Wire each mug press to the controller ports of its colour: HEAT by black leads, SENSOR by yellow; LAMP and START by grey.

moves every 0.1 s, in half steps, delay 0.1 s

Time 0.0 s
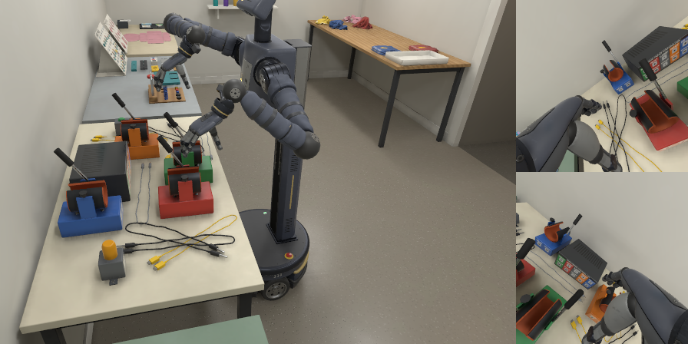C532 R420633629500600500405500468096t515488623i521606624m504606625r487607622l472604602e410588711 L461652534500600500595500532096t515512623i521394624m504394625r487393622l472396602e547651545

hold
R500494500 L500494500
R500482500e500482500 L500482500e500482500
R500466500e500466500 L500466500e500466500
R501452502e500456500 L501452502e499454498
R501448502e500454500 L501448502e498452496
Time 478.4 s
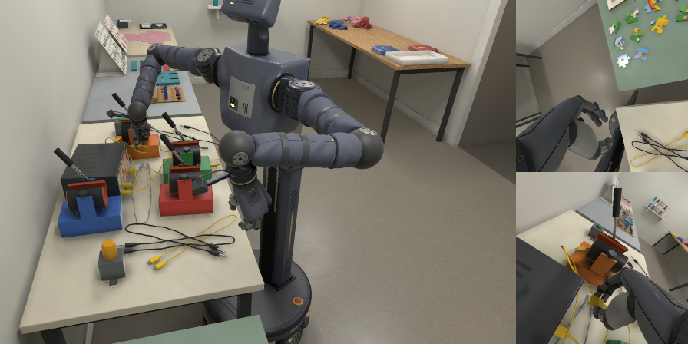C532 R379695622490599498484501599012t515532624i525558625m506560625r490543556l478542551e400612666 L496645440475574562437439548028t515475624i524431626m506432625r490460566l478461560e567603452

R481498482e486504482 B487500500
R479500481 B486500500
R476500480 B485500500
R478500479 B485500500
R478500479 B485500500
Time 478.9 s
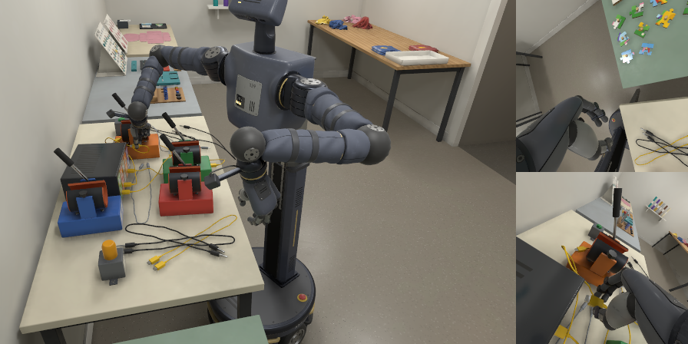C532 R379695622490599498484501599012t515532624i525558625m506560625r490543556l478542551e402613667 L501645445475574562437439548028t515475624i524431626m506432625r490460566l478461560e571603457

R478500479 B484500500
R476500480 B483500500
R477500477 B483500500
R477498477 B483500500
R474498476 B483500500
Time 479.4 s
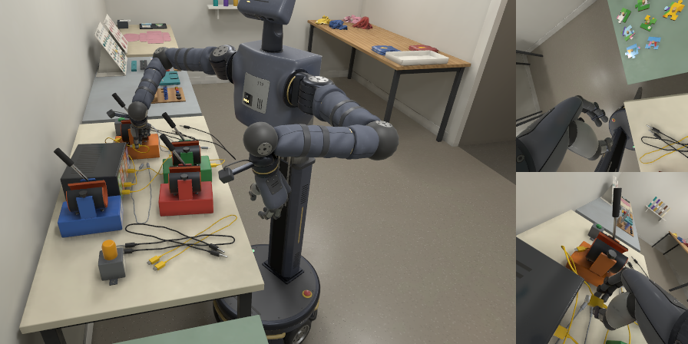C532 R379695622490599498484501599012t515532624i525558625m506560625r490543556l478542551e405616668 L508645451475574562437439548028t515475624i524431626m506432625r490460566l478461560e578603462

R474500476 B483500500
R474500476 B483500500
R475500478 B483500500
R475500478 B483500499
R474500476 B482500499
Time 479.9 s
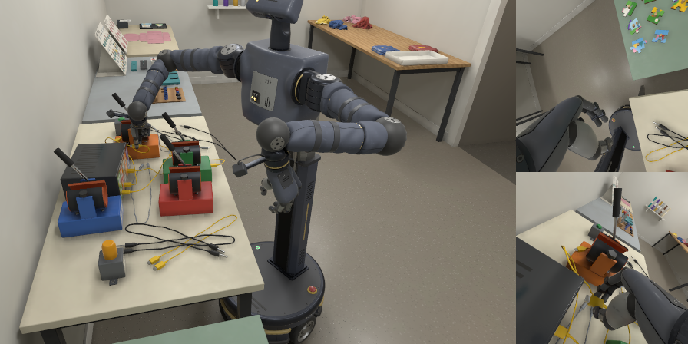C532 R379695622490599498484501599012t515532624i525558625m506560625r490543556l478542551e409618668 L515645457475574562437439548028t515475624i524431626m506432625r490460566l478461560e584603469

R474500476 B482500500
R474500476i496483493m500486494 B483500500
R475498478 B483500500
R474500476e488500472 B483500500
R475500478 B483500500
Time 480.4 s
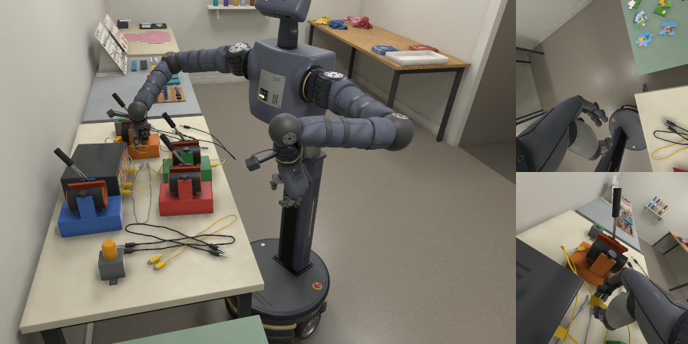C532 R379695622490599498484501599012t515532624i525558625m507561626r490543556l478542551e413620668 L521645464475574562437439548028t515475624i524431626m506432625r490460566l478461560e591603475

R477498477 B483500500
R478500479 B484500500
R478500479 B484500500
R478500479 B485500500
R478500479 B485500500
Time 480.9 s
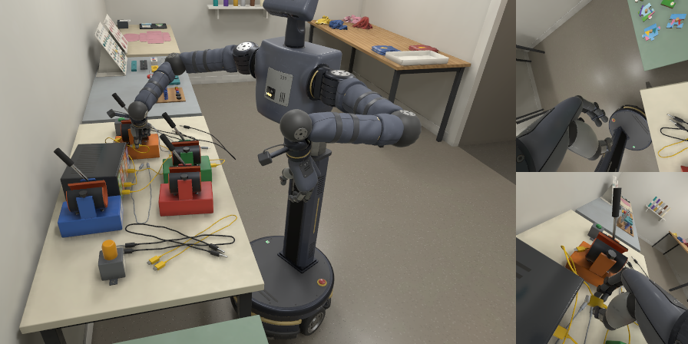C532 R379695622490599498484501599012t515532624i525558625m507561626r490543556l478542551e417621667 L528645470475574562437439548028t515475624i524431626m506432625r490460566l478461560e598604481

R479500481 B485500500
R479500481 B486500500
R481498482 B487500500
R481498482 B487500500
R481500482 B487500500
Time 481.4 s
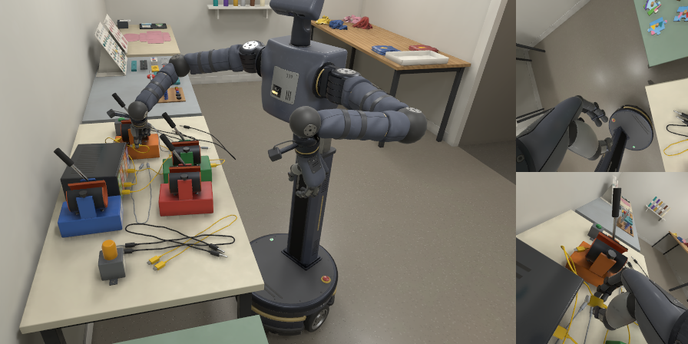C532 R379695622490599498484501599012t515532624i525558625m507561626r490543556l478542551e421622665 L533645475475574562437438548028t515475624i524431626m506432625r490460566l478461560e603604486

R483500486 B488500500
R485500487 B489500500
R485500487 B490500500
R485500487 B491500500
R486500489 B492500500
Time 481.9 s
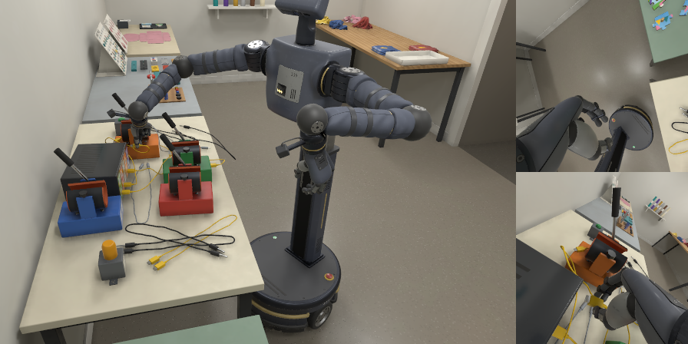C532 R379695622490599498484501599012t515532624i525558625m507561626r490543556l478542551e425623664 L538645479475574562437438548028t515475624i524431626m506432625r490460566l478461560e608604491

R487500490 B492500500
R489500490 B493500500
R492500491 B493500500
R493500494t505529488i496483492 B494500500
R493500494 B495500500
